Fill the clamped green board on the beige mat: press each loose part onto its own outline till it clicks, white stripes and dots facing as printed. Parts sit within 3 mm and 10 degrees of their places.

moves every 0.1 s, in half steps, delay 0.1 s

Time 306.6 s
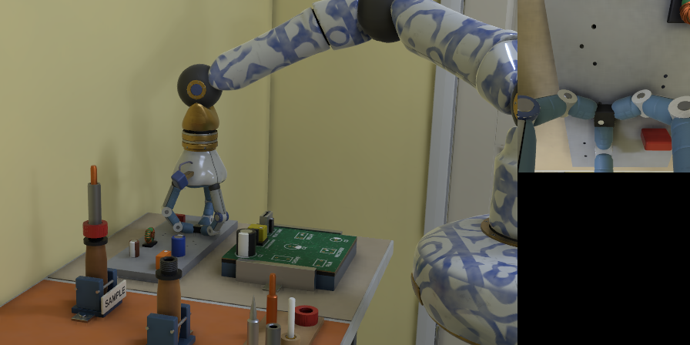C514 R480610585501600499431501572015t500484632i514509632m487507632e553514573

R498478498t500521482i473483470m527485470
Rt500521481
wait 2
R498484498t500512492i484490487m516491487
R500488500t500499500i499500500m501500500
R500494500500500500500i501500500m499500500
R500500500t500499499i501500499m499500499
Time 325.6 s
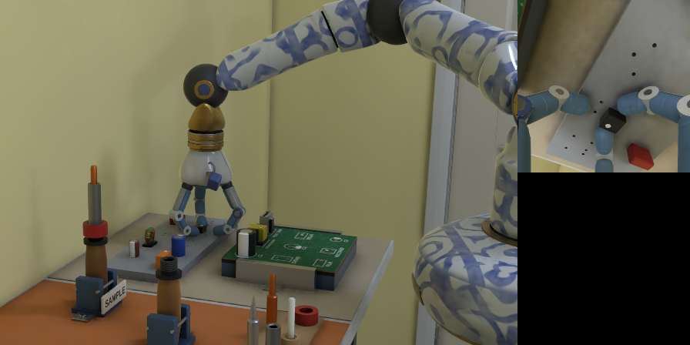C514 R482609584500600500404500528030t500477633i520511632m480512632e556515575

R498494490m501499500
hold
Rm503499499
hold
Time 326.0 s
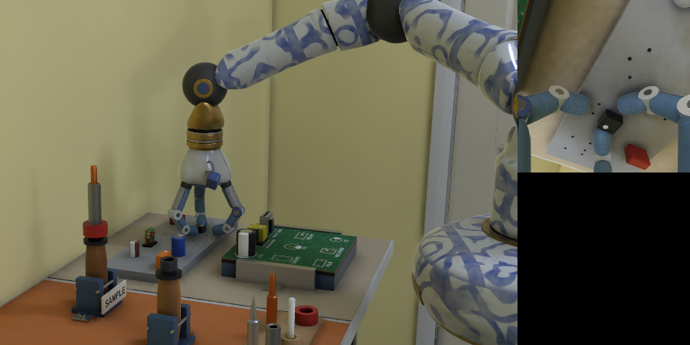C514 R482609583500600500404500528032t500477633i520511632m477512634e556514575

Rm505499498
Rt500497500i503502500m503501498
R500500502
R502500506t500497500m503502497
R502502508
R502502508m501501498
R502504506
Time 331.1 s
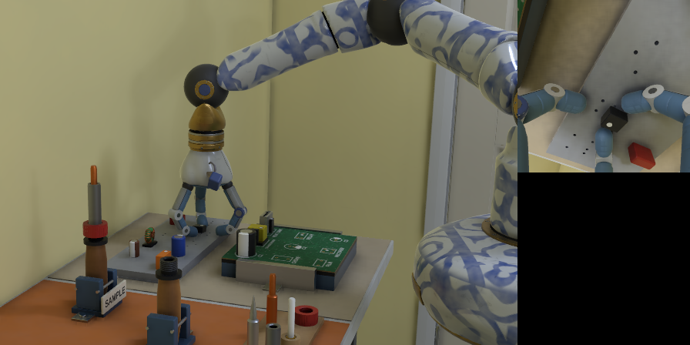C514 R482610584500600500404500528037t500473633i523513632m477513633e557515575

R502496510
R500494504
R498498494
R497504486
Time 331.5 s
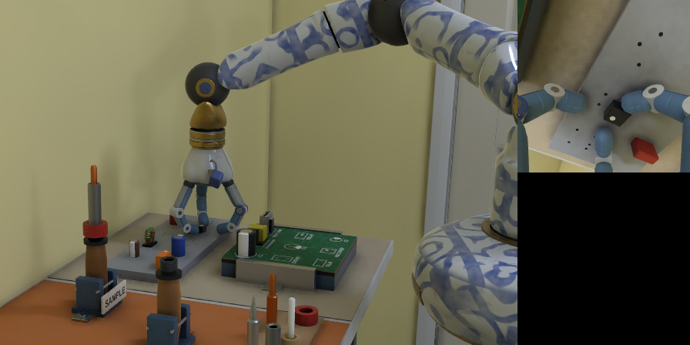C514 R483609586500600500404500528037t500473633i523513632m477513633e557515576

R495504482
R495500484
R496496488
R498494494
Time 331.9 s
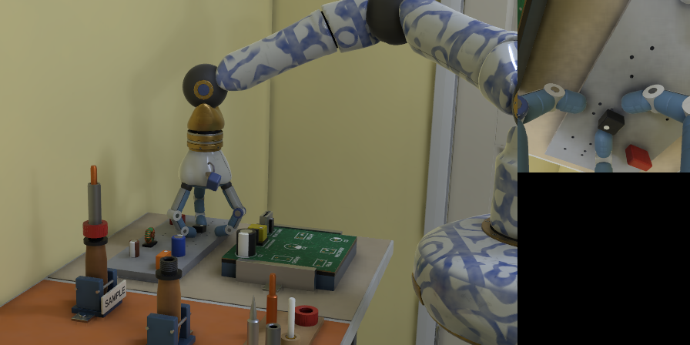C514 R482609583500600500404500528038t500473633i523514632m476513633e556515575

R502498504m501500500
R505504514m503500499
R507504518
R505500516m501500500
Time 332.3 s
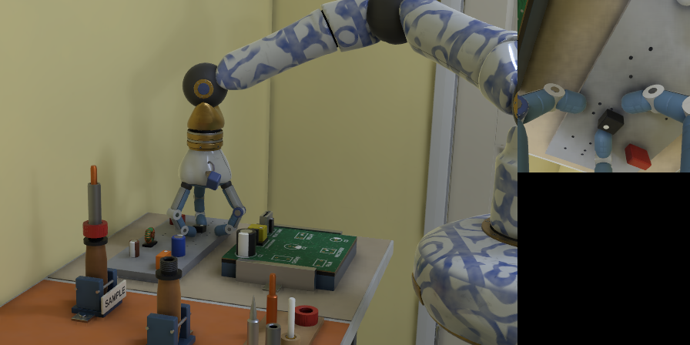C514 R482610584500600500404500528037t500473633i523514632m477514633e557515575

R502496512
R502494504e498490496
R500498494e496492496
R495502486e494498496
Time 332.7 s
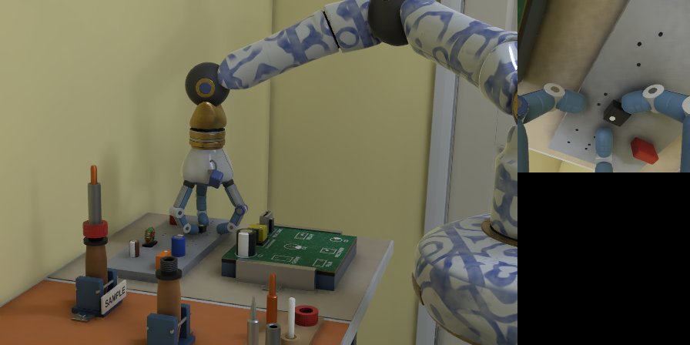C514 R483609586500600500404500528037t500473633i523514633m477514633e557514575

R493504482
R495502484
R498496488
hold
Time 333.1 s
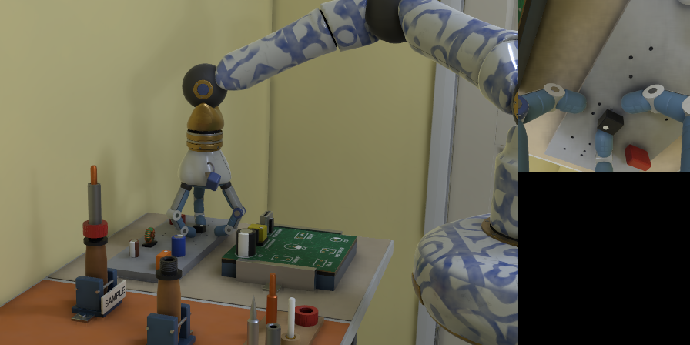C514 R482609583500600500404500528038t500473633i523514632m476514633e556514574

R502498504
R505502514
R505502518m502499498
R505500518m501499499
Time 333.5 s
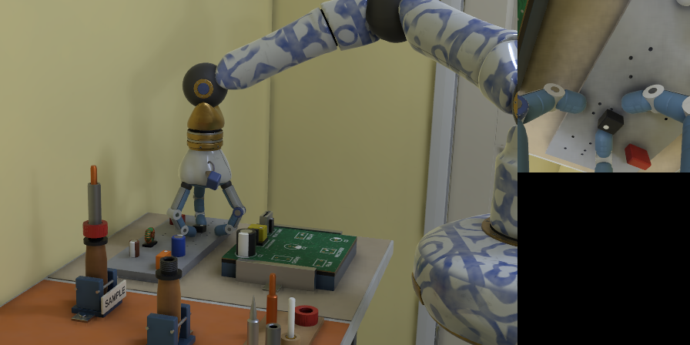C514 R482609584500600500404500528038t500473633i523514632m477514633e556515575

R504496512
R502496504
R498500494
R495504484
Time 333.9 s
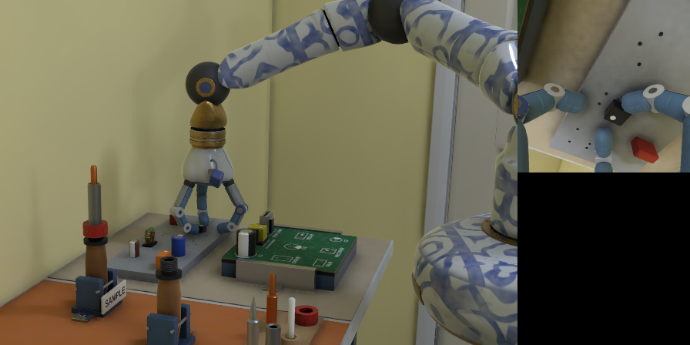C514 R483609586500600500404500528037t500473633i523514633m477513632e557515575

R495504482
R495500484
R496496490
R498494494
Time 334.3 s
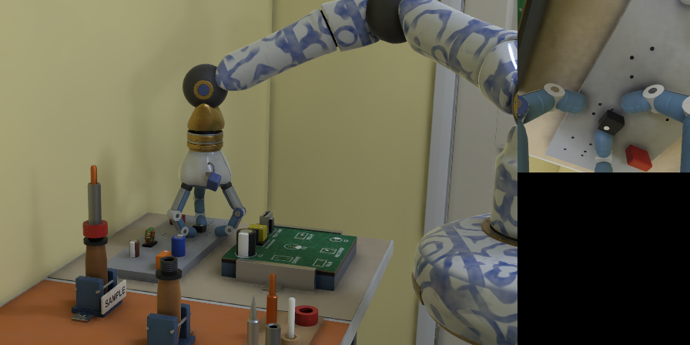C514 R482609583500600500404500528037t500473633i523514632m477513632e556514575

R502498504m501501500
R505502514
R507502518m502500499
R505500516
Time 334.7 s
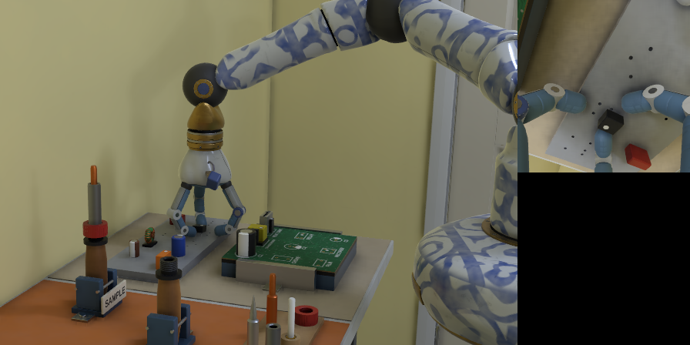C514 R482609584500600500404500528038t500473633i523514632m477514633e556515575

R502496510
hold
R500500494
R497504486
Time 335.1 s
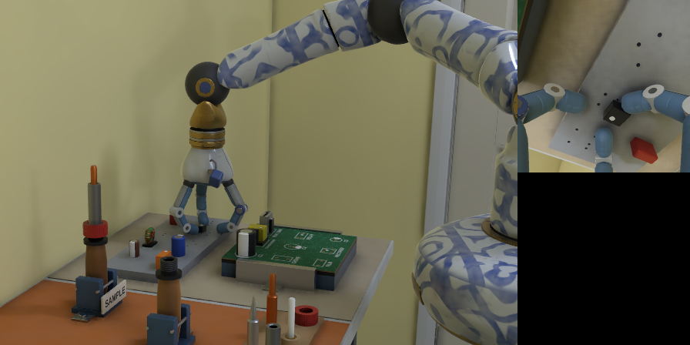C514 R483609586500600500404500528037t500473633i523514632m477513632e557515575

R495502482
R493500484
R496496490
R498496496
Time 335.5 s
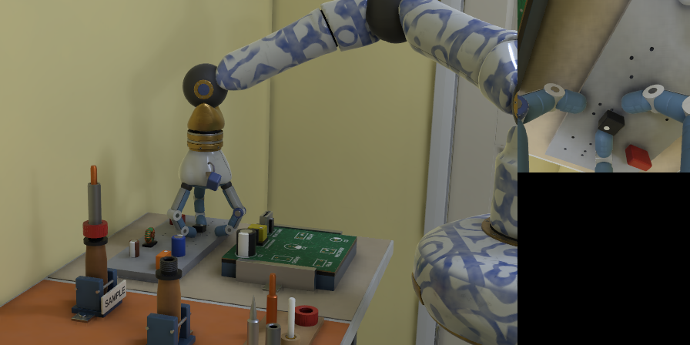C514 R482609583500600500404500528038t500473633i523514632m476513632e556514575

R502498504m501500500
R504502512
R504504510m502500500
Rm501500500
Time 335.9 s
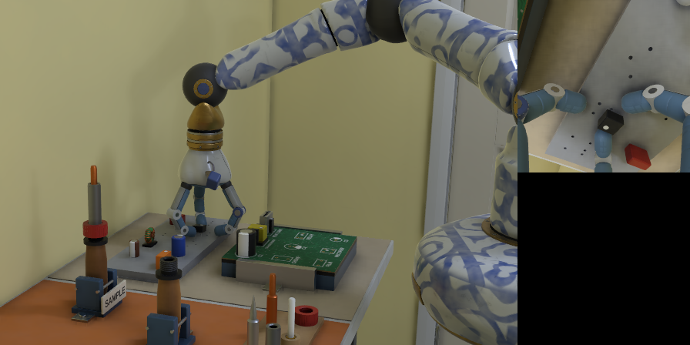C514 R482609584500600500404500528037t500473633i523514632m477513633e556515575

R500500502
hold
hold
R502496508
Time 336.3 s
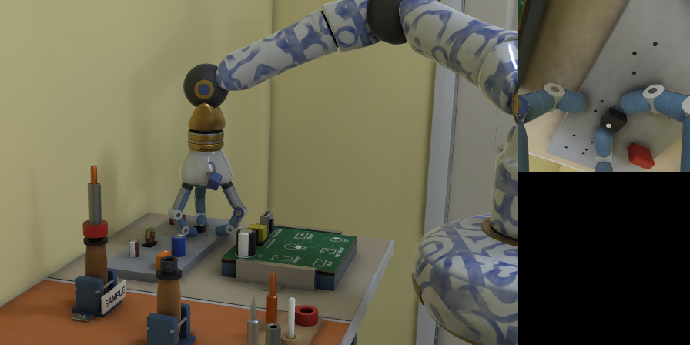C514 R482610584500600500404500528037t500473633i523514632m477513633e556515575

R505494514
R502498506
R498504490
R495500480
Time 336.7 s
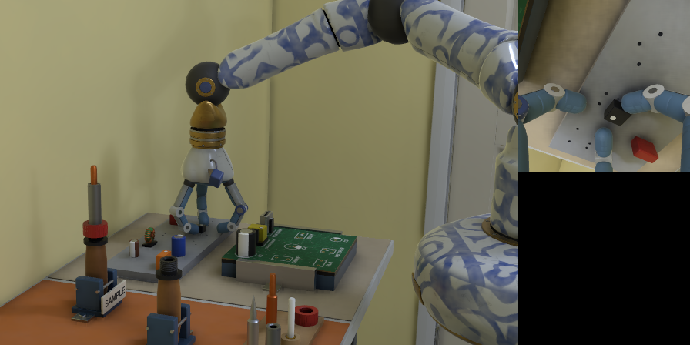C514 R483609586500600500404500528037t500473633i523514633m477513633e557515575

R495496482
R498498496
R502504512
R507500520
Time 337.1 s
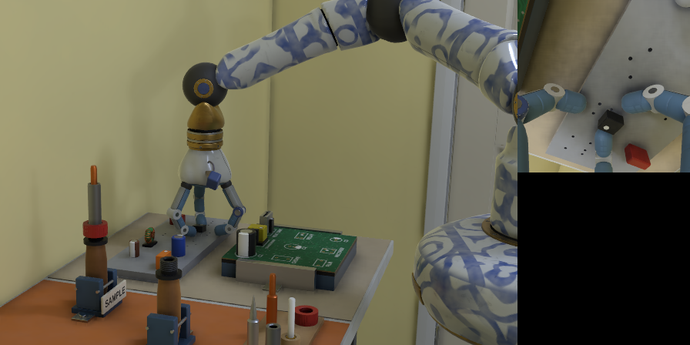C514 R482609583500600500404500528037t500473633i523514632m477513633e556515575

R507496518
R500498502
R496504488
R495500482
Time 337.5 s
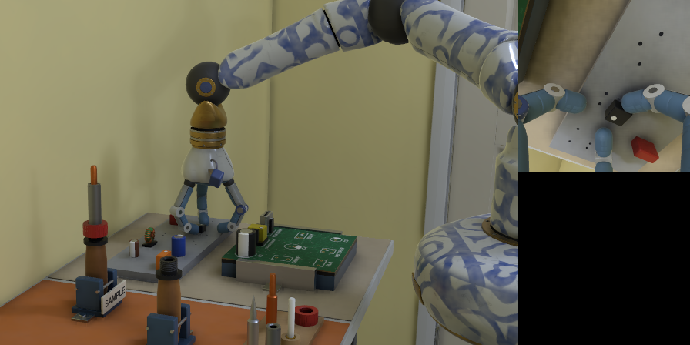C514 R482609585500600500404500528037t500473633i523514633m477513633e557515575

R495496484
R498498496
R502504510
R507500518
